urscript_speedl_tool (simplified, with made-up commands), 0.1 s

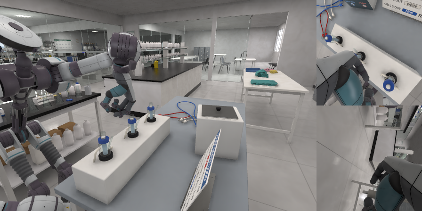R -298 898 778, 78 49 38, -43 -1 90, 23, tips 24 28 133, 25 89 135, 9 54 93. L -188 237 585, -63 72 -29, -47 -65 -60, 10, tips 24 -37 133, 26 -80 135, 9 -55 93. Base. Camera 1360, -1 33 94, 100 2 0

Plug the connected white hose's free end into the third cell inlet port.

right: speedl(in_tool([-0.009, -0.015, -0.012, 0.02, 0.05, -0.04]), a=5)
right: rq_move(206)
right: set_thumb([-0.003, 0.016, 0.000])
right: set_index([0.000, -0.015, 0.000])
right: set_middle([0.000, 0.000, 0.000])
left: speedl(in_tool([0.000, 0.000, 0.000, 0.00, 0.00, 0.00]), a=5)
left: rq_move(234)
left: set_thumb([0.000, 0.000, 0.000])
left: set_index([0.000, 0.000, 0.000])
left: set_middle([0.000, 0.000, 0.000])
set_base([0.000, 0.000, 0.00])
